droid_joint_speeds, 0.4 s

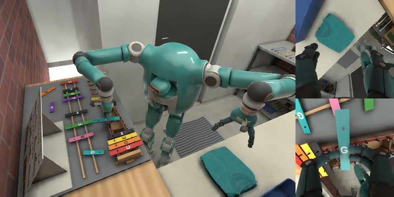R joints 83 65 -59 118 -92 93 30, 427 -185 927, 2 0 -100, -76 -65 -2, 19, tips 0 -19 130, 12 17 131, -12 17 131. L joints 14 107 23 115 -66 101 -55, 340 402 1080, 0 0 -100, 0 -100 0, 126, tips 0 75 145, 12 -74 147, -12 -74 147. Torso joints 453. Base. Camera 929 256 1646, -70 -31 -65, -46 89 8

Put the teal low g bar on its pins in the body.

[0.16, -0.47, -0.09, -0.11, -0.07, 0.08, -0.12, 0.97, 0.000, 0.000, 0.000, 0.000, 0.000, 0.000, 0.000, 0.000, 0.000, 0.00, 0.00, 0.00, 0.00, 0.00, 0.00, 0.00, 0.00, 0.000, 0.000, 0.000, 0.000, 0.000, 0.000, 0.000, 0.000, 0.000, 0.000, 0.000, 0.000, 0.000]
